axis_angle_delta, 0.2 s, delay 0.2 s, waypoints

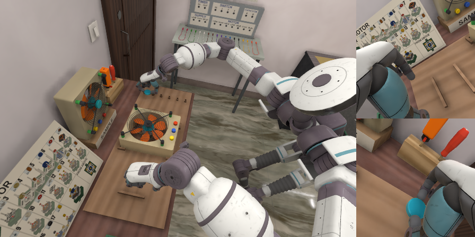R 801 -479 891, 0 0 -100, 94 -35 0, 20, tips 25 30 133, 25 86 135, 9 55 78. L 862 163 1018, 0 1 -100, -94 35 0, 45, tips 22 -13 152, 22 -103 153, 9 -54 92. Base. Camera 860 443 1697, -20 -64 -74, -98 17 11

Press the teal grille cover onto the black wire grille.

right position: 0.4 8.1 5.0; rotation: -0.01 0.44 0.90 0.8; gripper: 0.6; thumb: 0.0 0.7 -0.2; index: 0.1 -0.8 -0.2; middle: 0.0 0.0 0.0
left position: 0.0 0.0 -0.2; gripper: 4.5; thumb: 0.0 0.0 -0.1; index: 0.0 0.0 0.0; middle: 0.0 0.0 0.0
base: -0.1 0.0 0.0
